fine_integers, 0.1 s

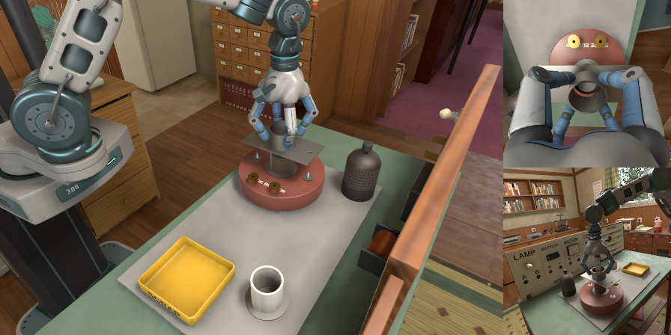R 524 309 168, 0 0 -100, -61 79 0, 62, tips 0 -40 156, 40 0 157, 0 41 157, -41 0 157. Camera 767 -296 584, -37 69 -63, 89 46 -3
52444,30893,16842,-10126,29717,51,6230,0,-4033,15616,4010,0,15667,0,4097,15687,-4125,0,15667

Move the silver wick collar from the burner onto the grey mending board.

52482,30887,17407,-10120,29729,43,4752,0,-2889,15320,2030,0,14997,0,2017,14998,-2029,0,15007
